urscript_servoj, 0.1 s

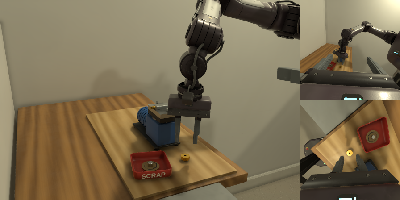R joints 105 19 -118 79 -70 17 -87, 563 -112 81, 3 0 -100, 84 -55 2, 38. L joints 56 61 -37 90 -65 58 -130, 513 174 334, -3 -99 -10, -100 2 7, 110. Torso joints 730. Base. Camera 963 470 434, -42 -85 -33, -90 44 1
servoj([1.8372, 0.3387, -2.0537, 1.3792, -1.2151, 0.2906, -1.5214]) # right
rq_move(167) # right
servoj([0.9810, 1.0594, -0.6433, 1.5705, -1.1275, 1.0185, -2.2660]) # left
rq_move(0) # left
set_torso([0.730])
set_base([0.000, 0.000, 0.0000])

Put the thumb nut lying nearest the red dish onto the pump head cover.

servoj([1.8091, 0.3195, -2.0695, 1.3396, -1.2038, 0.3104, -1.5679]) # right
set_base([0.000, 0.000, 0.0003])
